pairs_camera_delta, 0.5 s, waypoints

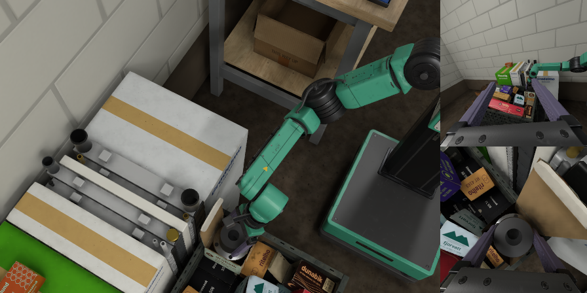R 29 249 1272, -39 52 76, -29 -85 44, 74. L 543 229 852, -99 -5 14, 11 -85 52, 80. Camera 1878, 1 -42 -91

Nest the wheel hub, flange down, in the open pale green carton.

R: position x=-2 y=+19 z=+34 rotation rx=-0.1 ry=-0.1 rz=+0.0 grip=-11 | L: position x=+1 y=+0 z=+0 rotation rx=-0.1 ry=-0.1 rz=+0.1
